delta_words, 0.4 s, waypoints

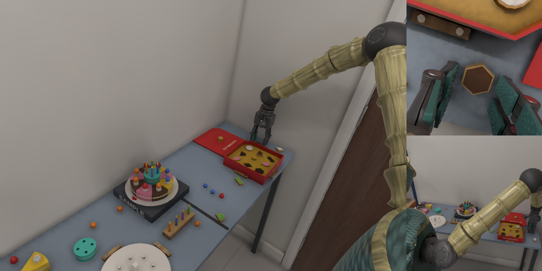R 340 689 1090, 0 100 0, -81 0 58, 48. Base. Camera 714, 5 53 84, 100 -10 0

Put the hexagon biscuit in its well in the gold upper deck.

R right 0 close 40 B500500500
